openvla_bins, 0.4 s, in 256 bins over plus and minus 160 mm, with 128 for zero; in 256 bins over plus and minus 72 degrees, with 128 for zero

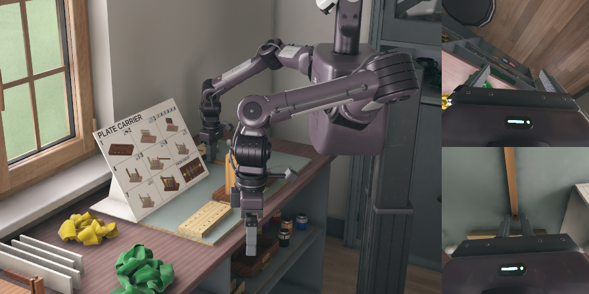R -38 41 2481, 0 93 36, -49 31 -81, 22. L 65 198 1385, 0 93 37, -1 37 -93, 110. Base. Camera 973, 0 -93 -36

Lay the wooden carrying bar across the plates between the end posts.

128 134 130 128 128 128 18 128 128 128 128 128 128 255 128 128 128
